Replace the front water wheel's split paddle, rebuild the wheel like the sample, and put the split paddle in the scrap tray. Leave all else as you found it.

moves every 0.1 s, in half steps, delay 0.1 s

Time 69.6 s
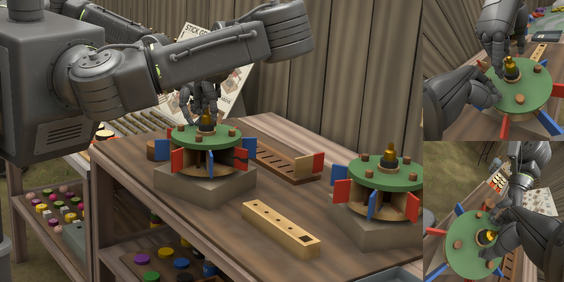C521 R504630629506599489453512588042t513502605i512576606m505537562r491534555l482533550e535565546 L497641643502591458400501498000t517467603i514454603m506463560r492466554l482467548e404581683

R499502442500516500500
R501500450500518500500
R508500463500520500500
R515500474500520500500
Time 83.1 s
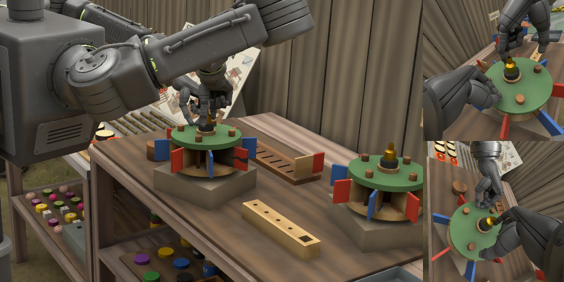C521 R505630622496599488529512595042t512502605i511577605m506536562r492534555l482533550e533557541 L497641643502591458400501498000t517467603i514455603m506463560r492466554l482467548e405581683

R463500509500518500500
R463500497500518500500i502497501
R469500487500518500500
R475500479500518500500i501494501
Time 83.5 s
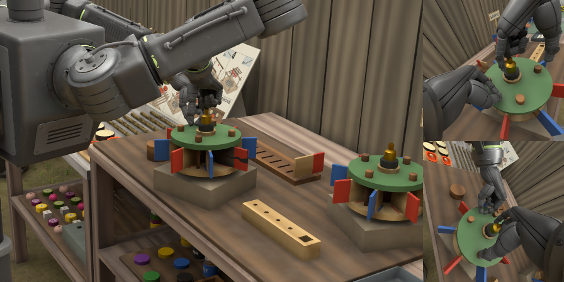C521 R499630624495599489540512591045t512502605i513581605m506536562r492534555l482533550e530555548 L497641643502591458400501498000t517467603i514455603m506463560r492466554l482467548e405581683

R485500473500520500500i500493501
R496500470500520500500i499492501
R511500472500520500500
R522502478500518500500i498497500
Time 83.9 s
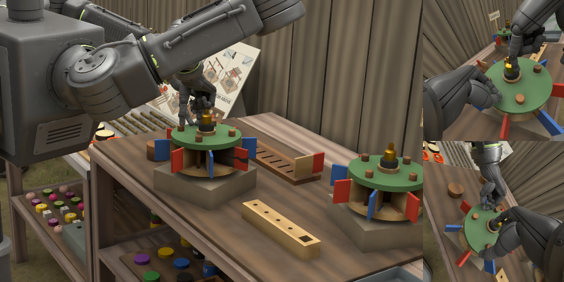C521 R496630620494599490550512586041t512502605i514574606m506536562r492534555l482533550e530554549 L497641643502591458400501498000t517467603i514455603m506463560r492466554l482467548e405581683

R530502492500518500500i499501500e502498489
R532500505500518500500i499503500
R525500521504520498500
R515502534508520493500i500502499
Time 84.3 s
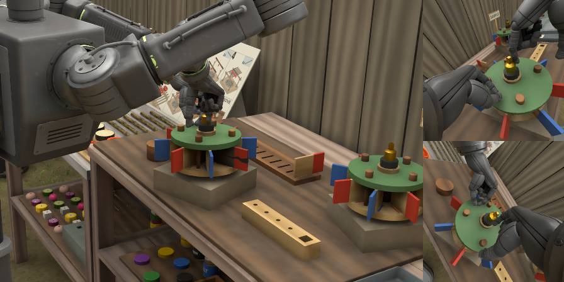C521 R501630618493599491559512580041t512502605i512575606m506536562r492534555l482533550e530554546 L497641643502591458400501498000t517467603i514455603m506463560r492466554l482467548e405581683

R510510552513518489500
R511514562515518486500
R509510549511512488500
hold
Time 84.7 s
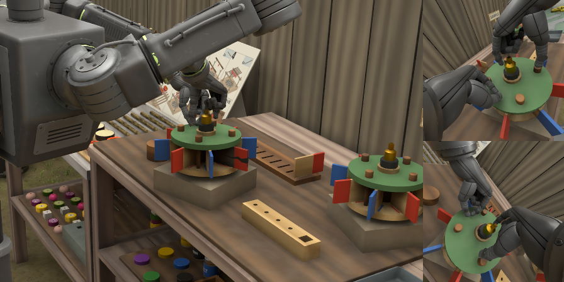C521 R503632627498600498568502573042t512502605i513576605m506536562r492534555l482533550e529555554 L497641643502591458400501498000t517467603i514455603m506463560r492466554l482467548e405581683

hold
hold
hold
Rt500502500i500496500
Rt500504500i500493500
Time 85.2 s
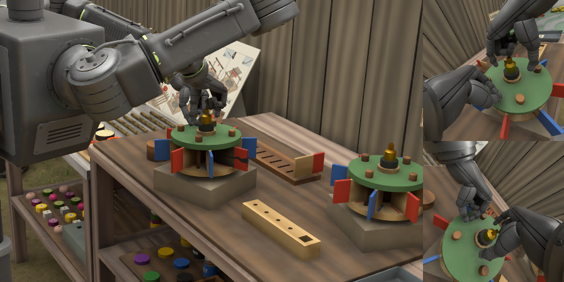C521 R504632629500600500569500572042t512502605i513576605m506536562r492534555l482533550e528555557 L497641643502591458400501498000t517467603i514455603m506463560r492466554l482467548e405581683

hold
Rt500503500i500494500
Rt500503500i500494500
R503502499t500503500i500495500
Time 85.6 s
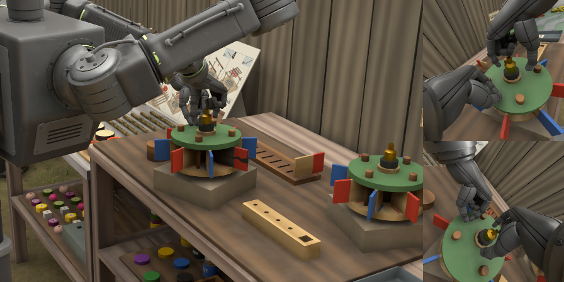C521 R504632629500600500569500572034t512506605i513568605m506536562r492534555l482533550e528555557 L497641643502591458400501498000t517467603i514455603m506463560r492466554l482467548e405581683

Rt500503500i500495500
Rt500504500i500495500
R500500500t500504500
Rt500504500i500496500
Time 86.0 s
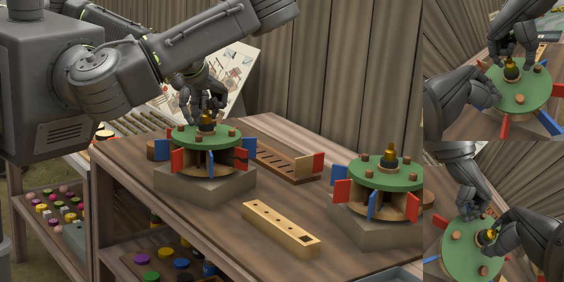C521 R504632629500600500569500572027t512510605i513562605m506536562r492534555l482533550e528556557 L497641643502591458400501498000t517467603i514455603m506463560r492466554l482467548e405581683

Rt500505500i500496500
Rt500505500i500496500
Rt500505500i500496500
Rt500505500i500496500
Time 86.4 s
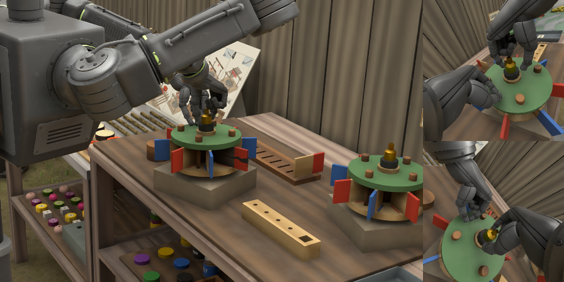C521 R504632629500600500569500572019t512515605i513557605m506536562r492534555l482533550e528556557 L497641643502591458400501498000t517467603i514455603m506463560r492466554l482467548e405581683

Rt500505500i500501500
R500500500500492500500t500505500i500501500
R500500500500454500500t500505500e514500464
R501500498500410500500t500505500
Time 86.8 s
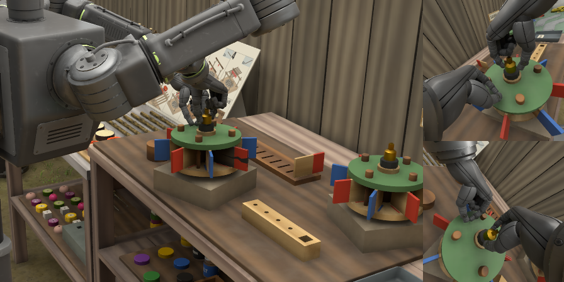C521 R504632629501600500567500574014t512521605i513558605m506537562r492534555l482533550e528556557 L497641643502591458400501498000t517467603i514455603m506463560r492466554l482467548e405581683

R500500496499382502500t500505500e522500425
R500502496499374502500t500502499i500498499
R500500500502384501500t501507498i501492498m499500500r500500499l500500499
R501498503503394502500t501511496i502486496m500500497r500500497l500500498e519540474
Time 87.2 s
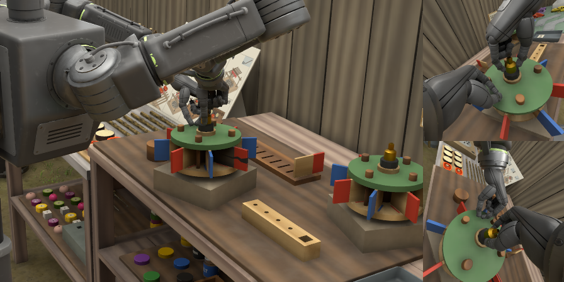C521 R504633629501600498507502600010t513525604i512558605m506537561r492534555l482533550e531555546 L497641643502591458400501498000t517467603i514455603m506463560r492466554l482467548e404581683

R500498504503404502500t501512496i502484496e537588473
R501496503502428501500t501513496i502486496l500500498e536602481
R500492500502458501500i502488497m500500497r500500498l500500498
R498488499r500500498
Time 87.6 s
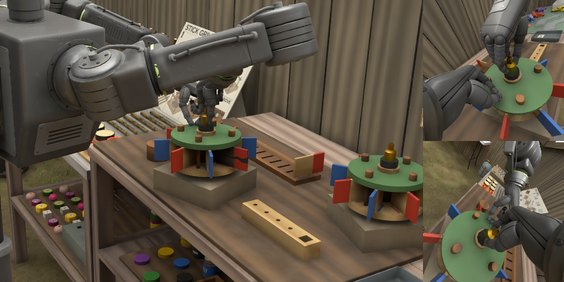C521 R504632629500600499456501590008t513525604i513555605m506537558r492534552l482533548e536566542 L497641643502591458400501498000t517468603i514455603m506463560r492466554l482467548e404581683

R498484499t500514495m500500497r500500498l501500498
R498484499
Ri502487496m500500498r500500498l500500498
hold
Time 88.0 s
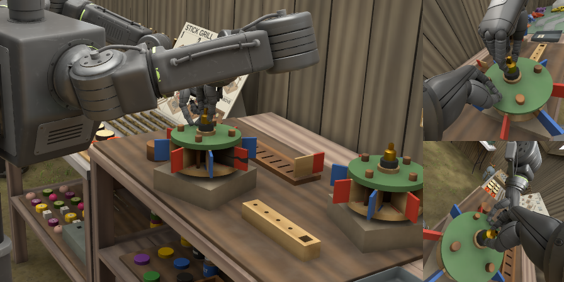C521 R504631629500600500453500588009t512525604i513556605m506537555r492534550l483533546e536569541 L497641643502591458400501498000t517468603i514455603m506463560r492466554l482467548e404581683

hold
R500494500t501509498i501491498
R500492500t500502500i500498500
R500494500t500499500i500501500r500500501l500500501
R498498499498500499500t500499500i500501500
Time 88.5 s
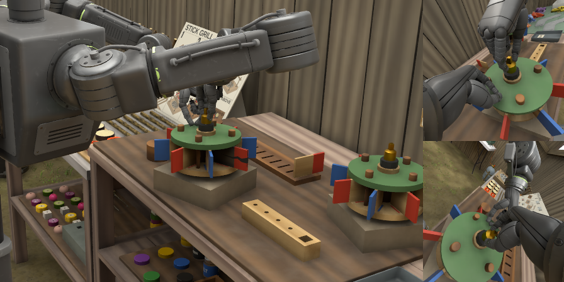C521 R504630629500600500453500588010t512524604i513557606m506537554r492534549l482533544e536568541 L497641643502591458400501498000t517467603i514455603m506463560r492466554l482467548e404581683

R501504498488500493500t500498500i500502500
R501504498479500488500t500497500i500503500
R501502498481500489500t500492500i500507500m500500502r500500501l500500501
R500502500488500493500t500487500i500513499m500500505r500500502l501499502
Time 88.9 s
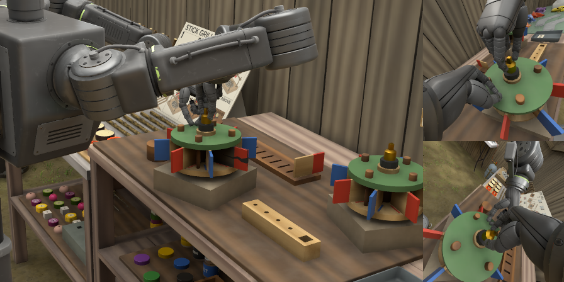C521 R504630629503600495453506588013t512523604i513560606m506537554r492534550l482533545e536567543 L497641643502591458400501498000t517467603i514455603m506463560r492466554l482467548e404581683

Rt500483500i500516499m500500505l501499502
Rt500486500m500500505r500500502l501499502
Ri500505500m500500504
Rt501496500r500500502l500500501
